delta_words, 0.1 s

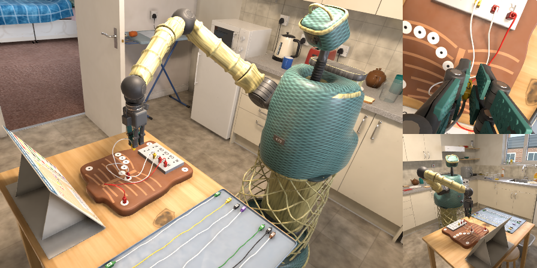R -181 640 959, 4 100 4, 76 0 -65, 11. Base. Camera 846, 6 51 86, 99 -12 0

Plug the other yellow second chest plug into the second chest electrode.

R left 29 down 29 away 4 tipnear 7 cw 1 tipleft 6 close 11
